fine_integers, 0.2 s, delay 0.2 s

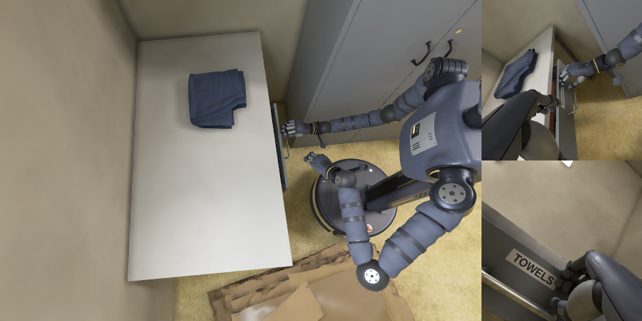R 561 -115 737, 84 28 -47, 45 14 88, 16, tips 15 32 124, 21 62 125, 4 63 125, -13 63 122, -28 65 109. L 402 92 903, 6 -1 -100, -57 82 -4, 96, tips 15 12 123, 21 -106 124, 4 -106 125, -12 -107 122, -28 -104 102. Base. Camera 639 502 2025, 8 -32 -94, -98 -19 -2
56106,-11503,73743,13343,18422,11109,1602,1504,3160,12405,2094,6244,12535,383,6281,12512,-1256,6255,12157,-2800,6512,10887,40239,9206,90288,-9331,29442,-372,9600,1525,1219,12290,2085,-10582,12416,405,-10616,12508,-1237,-10703,12155,-2818,-10406,10217,0,0,0

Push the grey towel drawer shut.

59626,-10404,73833,13344,18441,11102,2373,1455,3159,12477,2148,7011,12722,411,6931,12775,-1260,6274,12164,-2791,6498,10884,40364,9237,90220,-9337,29462,-372,9600,1530,1230,12287,2080,-10601,12413,413,-10590,12495,-1232,-10716,12152,-2810,-10411,10213,1,7,1
